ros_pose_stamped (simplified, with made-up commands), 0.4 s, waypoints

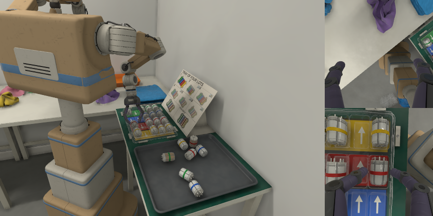R 237 -208 48, -28 -23 -93, -63 77 0, 42, tips 0 -29 146, 0 29 146. L 413 230 373, 0 0 -100, 0 -100 0, 126, tips 0 75 146, 0 -74 147. Base. Camera -632 -662 634, 85 28 -45, 34 -94 5
right_pose: {position: {x: 0.2368, y: -0.2085, z: 0.0477}, orientation: {x: 0.331, y: -0.925, z: 0.064, w: 0.175}}
right_gripper: {position: 0.0418}
right_thumb: {thumb_x: 0.0000, thumb_y: -0.0293, thumb_z: 0.1461}
right_index: {index_x: 0.0000, index_y: 0.0290, index_z: 0.1464}
left_pose: {position: {x: 0.4132, y: 0.2303, z: 0.3729}, orientation: {x: 1.000, y: 0.000, z: -0.001, w: 0.001}}
left_gripper: {position: 0.1261}
left_thumb: {thumb_x: 0.0000, thumb_y: 0.0746, thumb_z: 0.1460}
left_index: {index_x: 0.0000, index_y: -0.0740, index_z: 0.1466}
base: {forward: 0.0000, left: 0.0000, turn_left: 0.000}

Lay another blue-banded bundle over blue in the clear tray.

right_pose: {position: {x: 0.1944, y: -0.2662, z: 0.0846}, orientation: {x: 0.338, y: -0.930, z: 0.050, w: 0.139}}
right_gripper: {position: 0.0499}
right_thumb: {thumb_x: 0.0000, thumb_y: -0.0330, thumb_z: 0.1461}
right_index: {index_x: 0.0000, index_y: 0.0331, index_z: 0.1464}
left_pose: {position: {x: 0.4131, y: 0.2306, z: 0.3730}, orientation: {x: 1.000, y: 0.000, z: -0.001, w: 0.001}}
base: {forward: 0.0001, left: 0.0000, turn_left: 0.000}
